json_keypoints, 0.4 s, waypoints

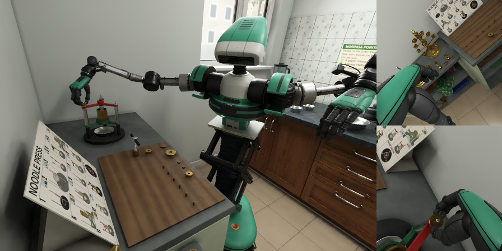R 517 -654 231, 0 0 -100, 98 18 0, 22, tips 14 28 124, 24 65 125, 6 65 125, -10 40 63, -21 39 57. L 322 411 321, 1 0 -100, -87 50 -1, 96, tips 15 12 123, 21 -106 124, 4 -106 125, -13 -107 122, -28 -104 102. Base. Camera 1003 339 539, -77 -51 -39, -57 82 5
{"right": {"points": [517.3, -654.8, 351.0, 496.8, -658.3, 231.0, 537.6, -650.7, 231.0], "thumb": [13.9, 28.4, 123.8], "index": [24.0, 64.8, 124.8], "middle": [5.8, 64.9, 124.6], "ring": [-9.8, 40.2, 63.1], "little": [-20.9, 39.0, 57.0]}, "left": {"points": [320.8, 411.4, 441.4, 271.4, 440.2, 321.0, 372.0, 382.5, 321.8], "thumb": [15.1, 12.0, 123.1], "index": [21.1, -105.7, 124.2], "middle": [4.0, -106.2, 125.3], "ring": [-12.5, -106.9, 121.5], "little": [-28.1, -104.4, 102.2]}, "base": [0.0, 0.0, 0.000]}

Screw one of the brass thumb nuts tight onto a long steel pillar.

{"right": {"points": [516.8, -654.1, 351.8, 505.4, -650.0, 231.7, 529.5, -657.7, 231.8], "thumb": [18.7, 55.7, 113.7], "index": [22.2, 54.0, 121.7], "middle": [5.4, 51.5, 119.3], "ring": [-9.8, 40.2, 59.5], "little": [-20.8, 39.4, 53.2]}, "left": {"points": [321.0, 411.6, 441.3, 271.6, 440.3, 320.9, 372.2, 382.6, 321.7]}, "base": [0.1, 0.0, 0.000]}
